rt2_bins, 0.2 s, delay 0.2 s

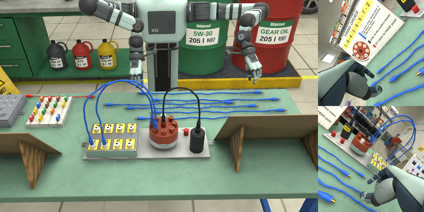R 467 -102 112, 12 14 -98, 98 -18 10, 14, tips 13 21 104, 13 58 106, 5 36 62, -9 33 55. L 463 414 124, 9 15 -98, -96 -26 -13, 14, tips 13 -21 105, 12 -58 105, 5 -36 62, -8 -34 55. Base. Camera 1554 -1 856, -78 -1 -63, 0 100 -2

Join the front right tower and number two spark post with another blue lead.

0 108 125 117 107 137 136 211 128 128 128 128 128 128 128 128 128 128 128 128 113 146 115 150 140 115 210 128 128 128 128 128 128 128 128 128 128 128 128 128 128 128
